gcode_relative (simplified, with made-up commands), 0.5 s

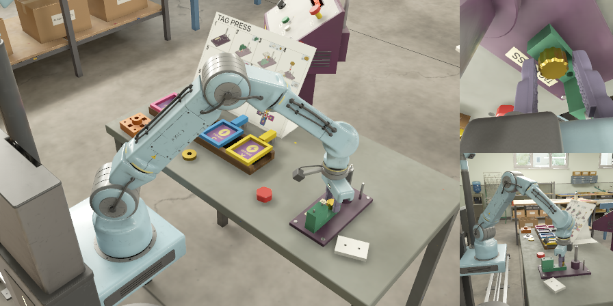R 474 -361 48, -1 -1 -100, -50 -86 1, 34. Base. Camera -394 -836 952, 56 55 -62, 70 -72 0

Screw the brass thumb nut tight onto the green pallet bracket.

G91 G1 X-16.1 Y-0.4 Z-0.2 A0.6 B0.2 C61.3 S33.5
